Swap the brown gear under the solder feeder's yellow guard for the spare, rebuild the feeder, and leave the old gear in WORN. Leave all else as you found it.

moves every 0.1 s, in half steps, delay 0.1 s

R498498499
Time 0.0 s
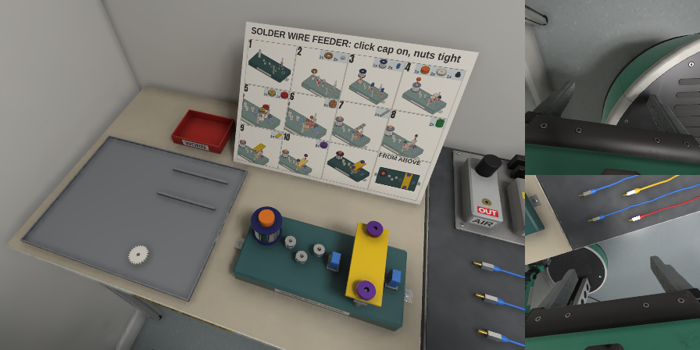C553 R578599242500600500590500457110e599585161 L403789265508599514580502440110e356674201

B500501506
R496498498 B500503520
B501506538
B501508551
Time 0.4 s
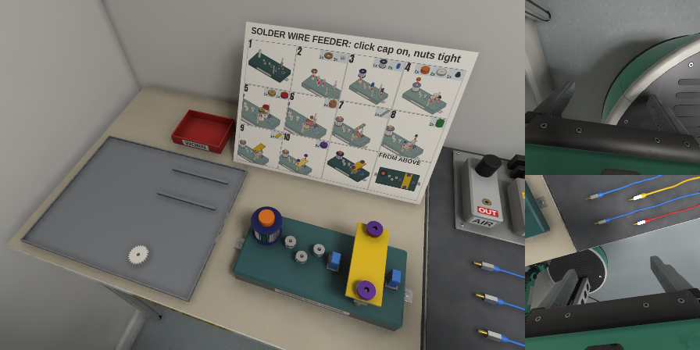C553 R574599250499600500593501462110e600585172 L398789263507599514583502445110e355674196

B501509556
B501508553
B501506541
B500504524
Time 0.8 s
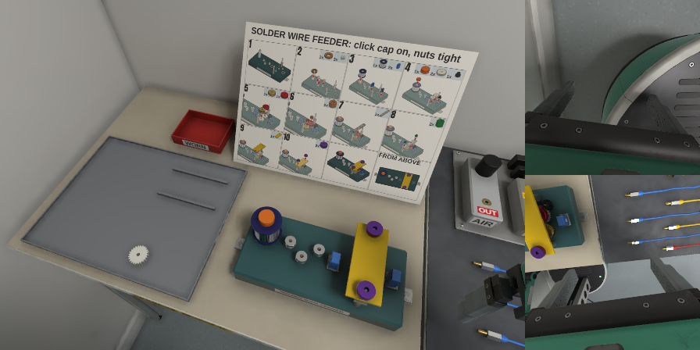C553 R561599272500600500597500476110e599585198 L386789258505599515591502458110e353674186

hold
hold
hold
hold
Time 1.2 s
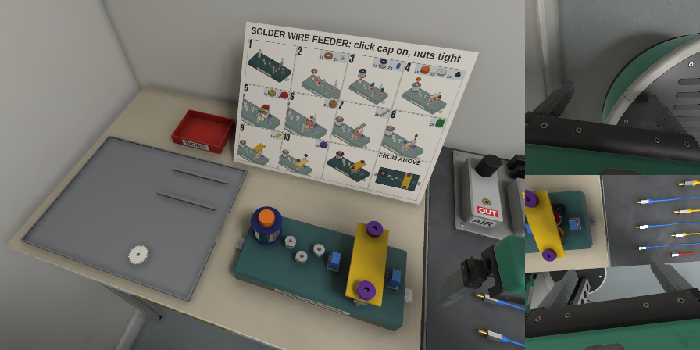C553 R560599273500600500597500478110e598585200 L384789257505599515591502459110e353674185

hold
hold
hold
hold
L500496500
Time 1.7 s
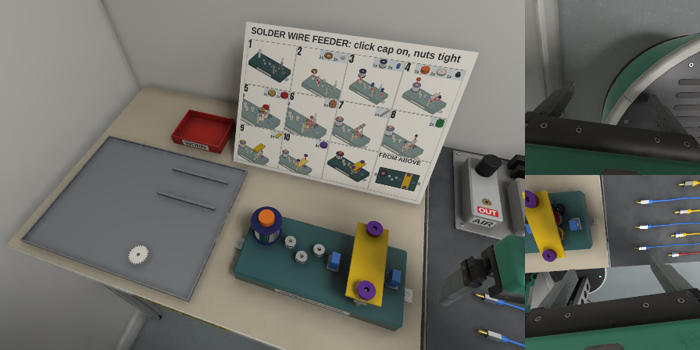C553 R559599274500600500597500478110e598585200 L384789257505599515591502459110e353674185

R498500499e500490494 L500490500e500492500
Re500482489 L498484499e500484500
Re500480489 L498480499e501478503
Re500478489 L500476500e502476501
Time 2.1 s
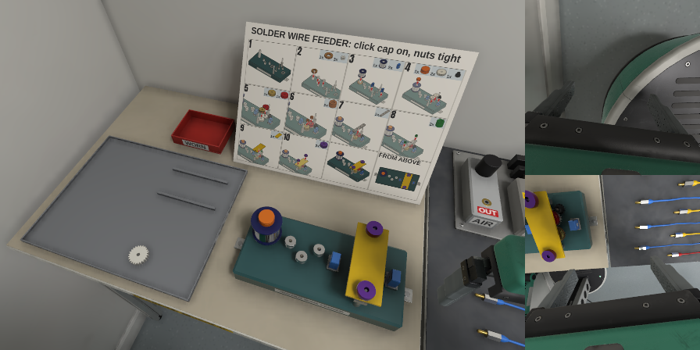C553 R560600274500600500597500478110e598583199 L384786257505599515591502459110e352671185

Re499474487 L500472500e502472501
Re500470485 L500466500e500466500
R497498497e498466484 L498462499e499462502
Re498464484 L498460499e500460500
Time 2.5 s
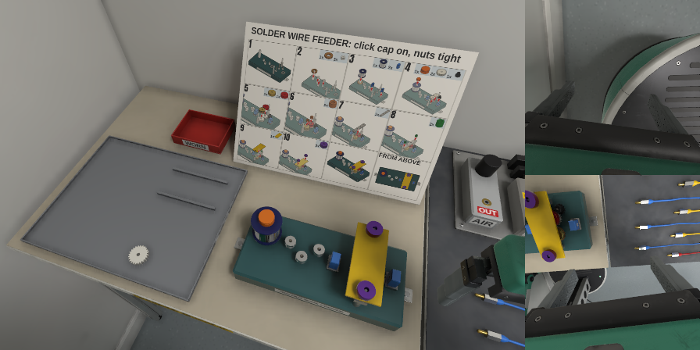C553 R560600274500600500597500478110e598578197 L384780258505599515591502459110e353666185

Re500464485 L500460500e500460500
Re499464487 L500456500e500458500
Re499462487 L498456499e500458500
Re499462487 L498456499e500458500
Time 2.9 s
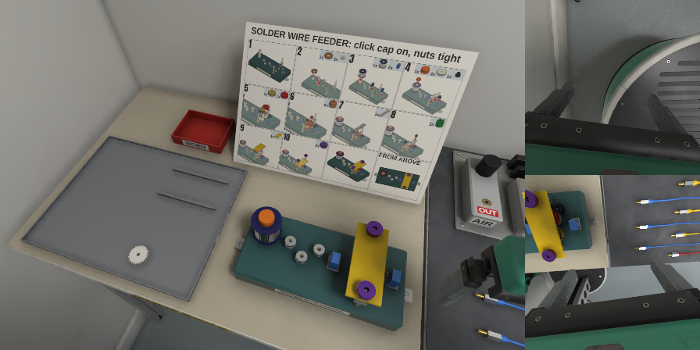C553 R560600274500600500597500478110e598568193 L384769258505599515591502459110e352655184

Re498462488 L500458500e500458500
R496498498e498460488 L500460500e502460501
Re499460491 L498464499e501460503
R497496497e499466491 L498466499e501464503
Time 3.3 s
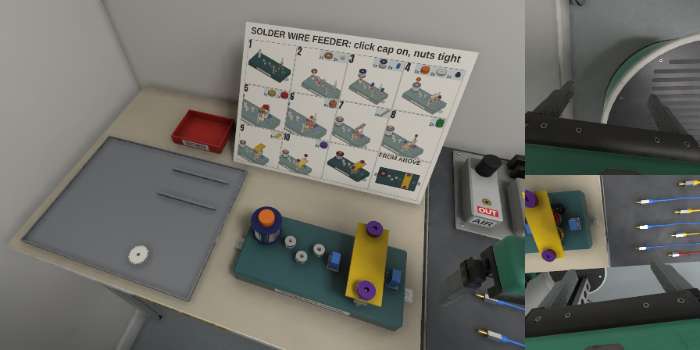C553 R559600274500600500597500478110e598560191 L384761258505599515591502459110e352646185

Re499472493 L500470500e500468500
Re500476496 L500474500e500476500
R498496499e499480497 L499478497e501480498
Re501486498 L498484499e501484498
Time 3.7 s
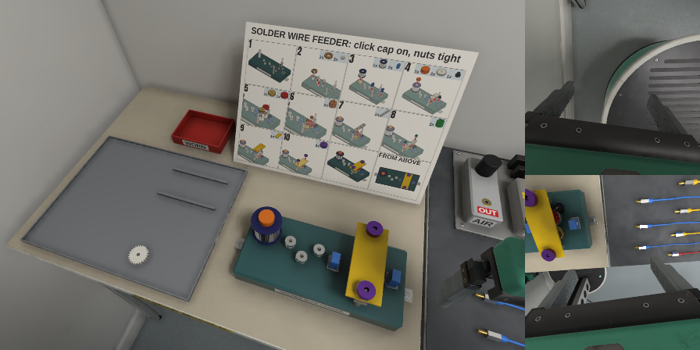C553 R560600274500600500597500477110e598554190 L384755257505599515591502459110e353640185

L500490500e500490500
hold
hold
R496496498500506500460
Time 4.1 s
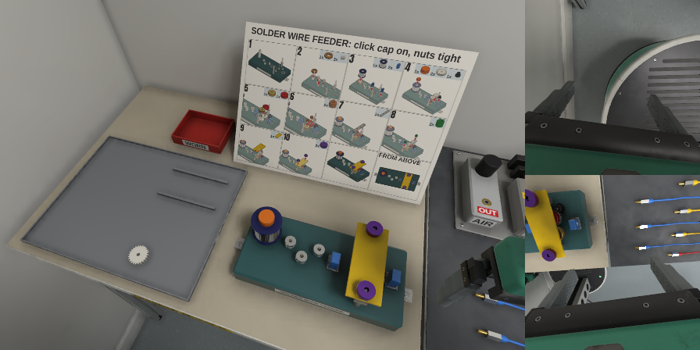C553 R559600274500600500597500477110e598553190 L385754258505599515591502459110e353639185

R494496500500542500460
R491498501500582500460
R488500502500600500460
R483502504500604500475
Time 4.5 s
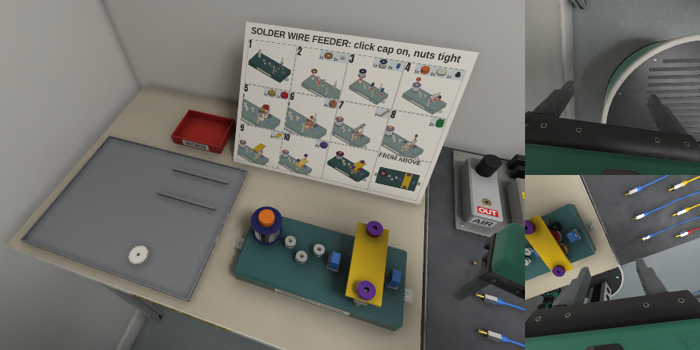C553 R558600274499600500574500433047e598554191 L385754258505599515591502459110e353639185

R478502506500604500500
R474502506500606500500
R468504508500604500500
R466506509500604500500
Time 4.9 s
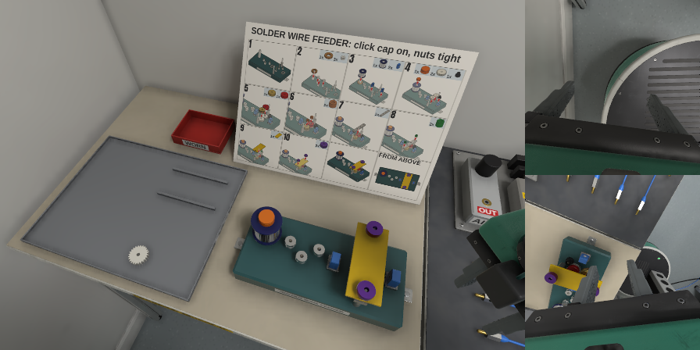C553 R554601275499600500516500401043e598555194 L385754258505599515591502459110e353639185

R460506511500606500500e502502536
R458506513500606500500e501502538
R458508513500604500500e498512540
R456510512500602500500e497516544
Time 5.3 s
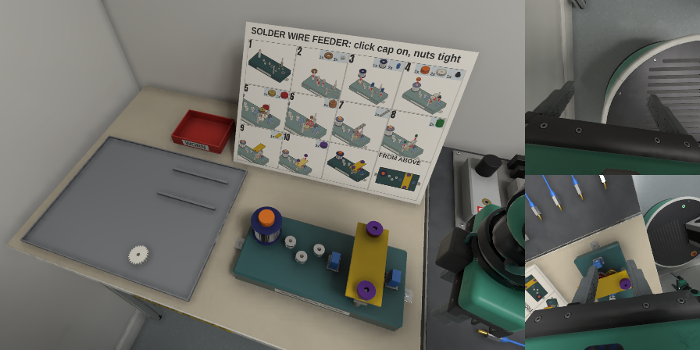C553 R545603279500600500434500425043e598557203 L384754258505599515591502459110e352639185

R456510512500604500500e497512542
R458512513500606500500e498508540
R458514513500604500500
R460514511500602500500
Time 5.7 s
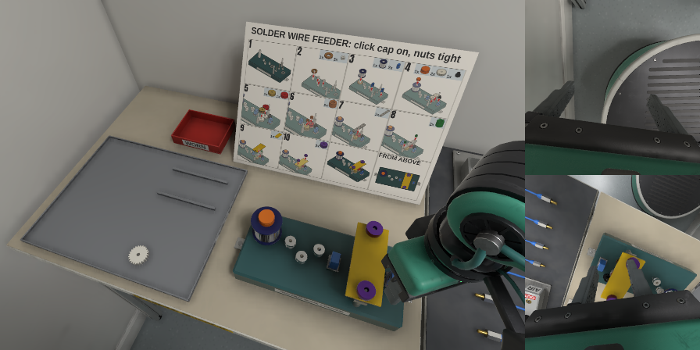C553 R536606282500600500400500493043e597559213 L385754258505599515591502459110e352640184

R463516510500604500500
R467518510500606500500 L498500499
R474518506500606500500
R479516504500604500500
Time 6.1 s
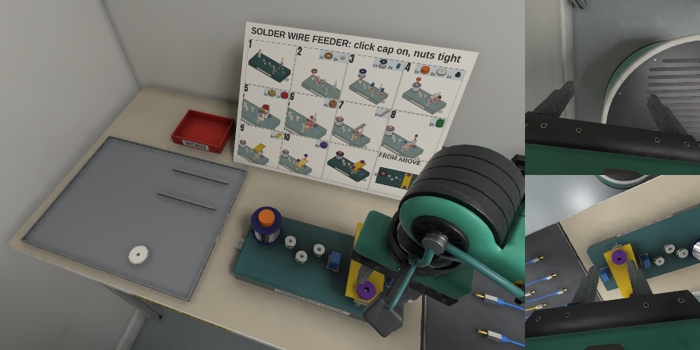C553 R530610284500600500425500566043e596563220 L384754258505599515591502459110e352640184

R484514502500604500500
R491514501500604500500e498504506
R496510500500604500500e499498502
R496506498500598500500
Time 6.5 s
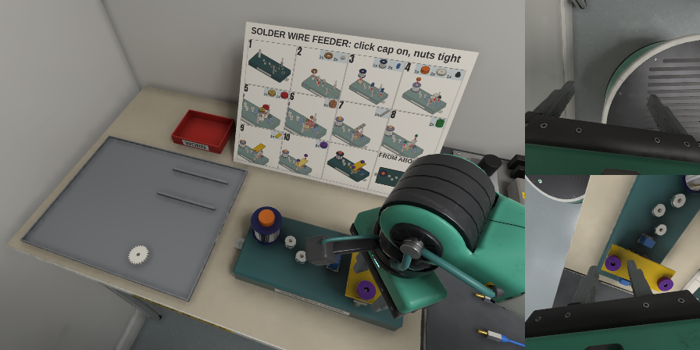C553 R528614285499600500493500600043e595564221 L384754258505599515591502459110e353639185

R496502498500560500500
R498498499500520500500
R498498499
hold
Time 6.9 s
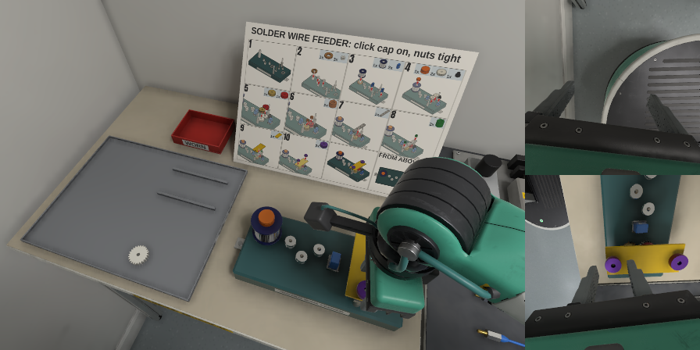C553 R528614285499600500519500598043e595565221 L384754258505599515591502459110e353639185

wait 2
R497496497
hold
R496496498
R496498498
hold
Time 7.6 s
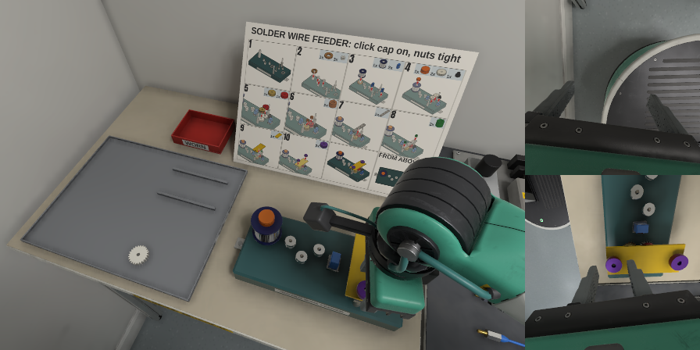C553 R527614285499600500519500598043e595565222 L384754258505599515591502459110e353639185

hold
R501508498
R501520498
R500526500
R498524499
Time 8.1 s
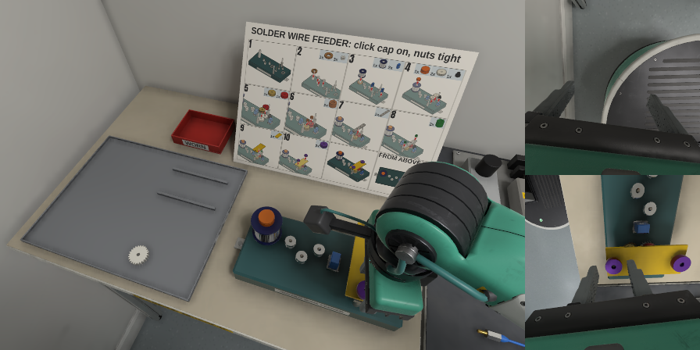C553 R528617285500600500519500598043e595566221 L384754258505599515591502459110e353639185

R498514499
hold
hold
R499498497499500497460
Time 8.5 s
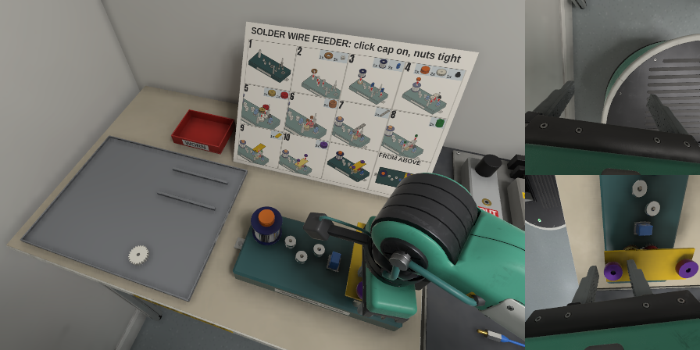C553 R528620285500600500519500598043e595567221 L384754258505599515591502459110e353639185

R499498497499500497460
R498498499500500500460
R497498497500500500474
hold
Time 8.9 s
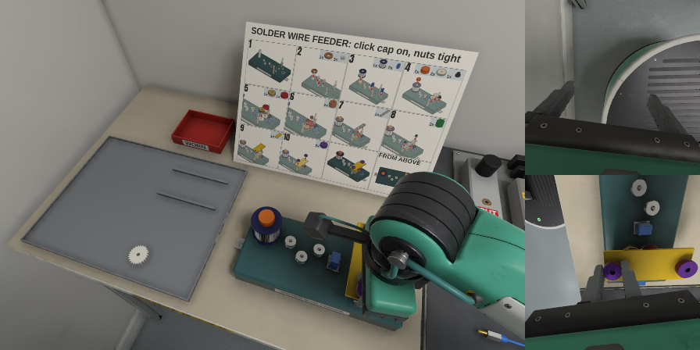C553 R528620285500600500519500598025e595567221 L384754258505599515591502459110e353639185

hold
R497498497500468500500
R497498497500432500500
R497498497500404500500
R497498497500390500500
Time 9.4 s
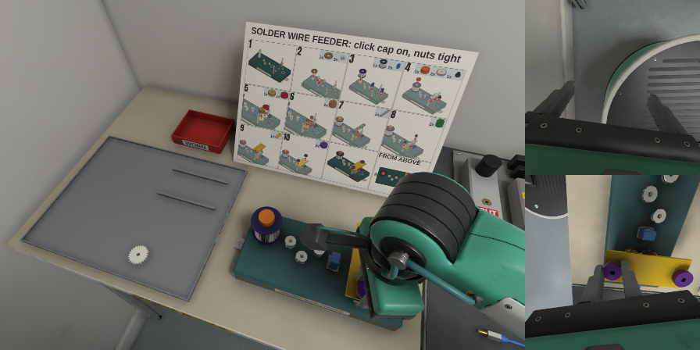C553 R528620285500600500486500599025e595567221 L384754258505599515591502459110e353639185

R497498497500384500500e498492504
R497498497500382500500
R497498497500382500500
R497498497500384500500
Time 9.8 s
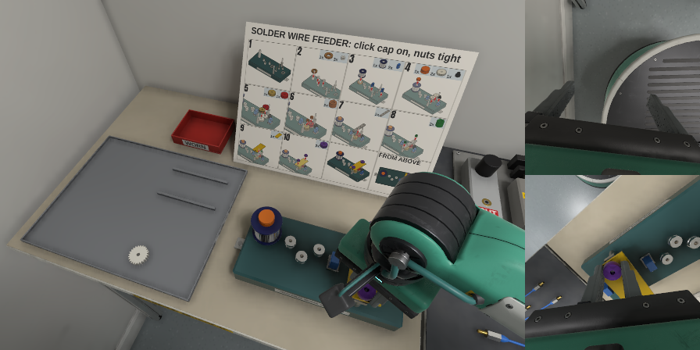C553 R528620285500600500416500555025e595566221 L384754258505599515591502459110e353639185

R497498497500382500500
R497498497500382500500e502490501
R497498497500382500500
R497498497500382500500
